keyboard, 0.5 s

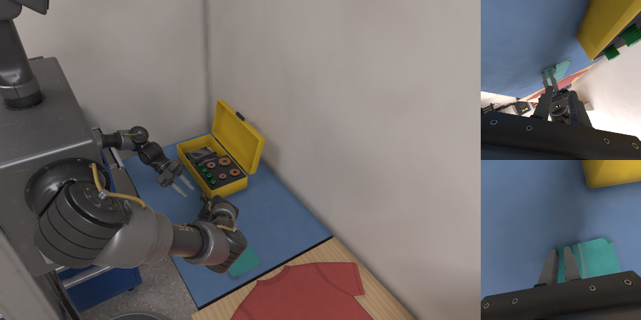R -95 1056 841, -13 89 43, 84 -13 53, 13. L -174 972 948, 73 47 -50, 68 -63 39, 28. Base. Camera 1072, 2 65 76, 100 -3 0

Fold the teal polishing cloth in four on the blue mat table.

R> d10 w2 i8 q1 j5 x1
